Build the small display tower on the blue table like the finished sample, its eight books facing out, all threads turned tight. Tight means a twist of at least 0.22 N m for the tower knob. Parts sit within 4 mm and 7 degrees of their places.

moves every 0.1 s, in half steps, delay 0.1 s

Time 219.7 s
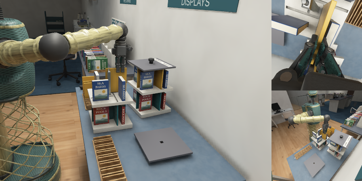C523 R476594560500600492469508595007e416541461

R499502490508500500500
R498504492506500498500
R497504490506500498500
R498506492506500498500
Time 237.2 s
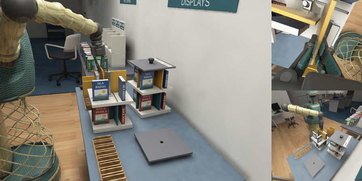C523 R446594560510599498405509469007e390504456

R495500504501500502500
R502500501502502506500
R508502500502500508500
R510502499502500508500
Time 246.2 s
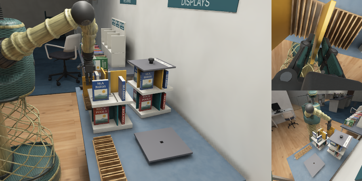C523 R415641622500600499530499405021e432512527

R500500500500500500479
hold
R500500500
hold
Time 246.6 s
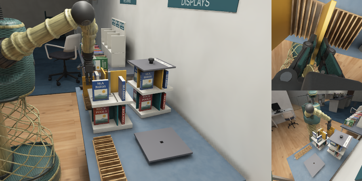C523 R415641622500600499530499405008e432512527

hold
hold
R500476500
R500450500
R498424501e477466469
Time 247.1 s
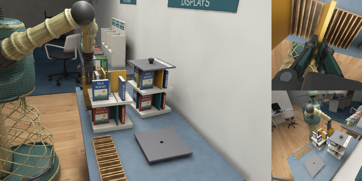C523 R415639622499600499530499405007e431511526

R498408501e473464462
R500392500e467458457
R502382499e463456456
R505380496500496500500e462460452
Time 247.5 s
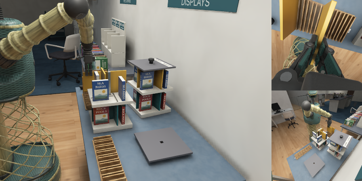C523 R415620622500600499530499405007e425503518

R511380489500492500500e463468448
R524388475500486500500e468482436
R541396460500480500500e472496427
R557412443499472498500e477514417
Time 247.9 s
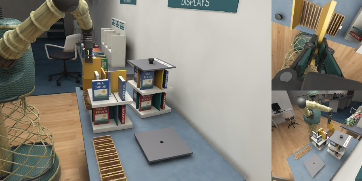C523 R417594619500600499535499406007e417496506

R569428433501464498500e482528414
R575444425502460499500e485538417
R578450422500458500500e486542421
R580454422499458498500e485540430
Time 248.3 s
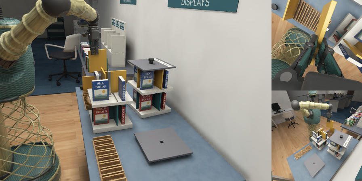C523 R431577605500600501558501418007e413501487

R580454422501458498500e485538438
R580454420501456498500e487538444
R582454419499456498500e487534452
R582456421499458498500e489532461
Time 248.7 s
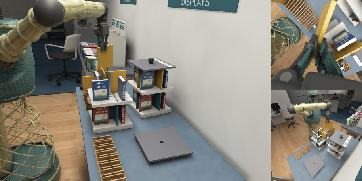C523 R448567588499600502581502441007e410510472

R580456422499458498500e491528467
R580454420499458498500e493522473
R577452419499458498500e494520477
R567452413500456500500
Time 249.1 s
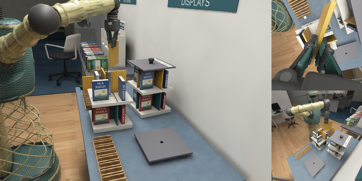C523 R466557570499600503595502469007e408516465

R555452404500454500500
R532452396499454498500
R512458393499456498500e473528456
R499486399500460500500e468530451
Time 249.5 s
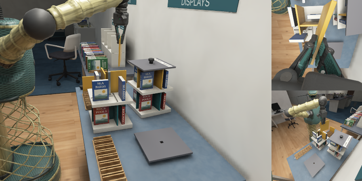C523 R477546550497600503600503503007e404520458

R494522410500466500500e463530450
R495566437498476501500
R497600466498486501500
R501618487
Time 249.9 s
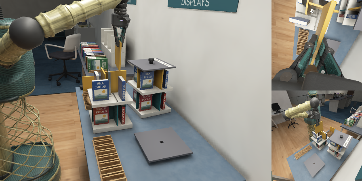C523 R477550531496600503596503527007e397528447

R499618498
R499616502e499548482
R499612502
R501588502
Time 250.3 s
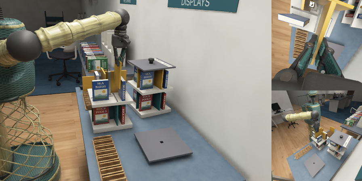C523 R477577529496600502595504530007e396539442

R498558501
R496526501
R497506503
hold
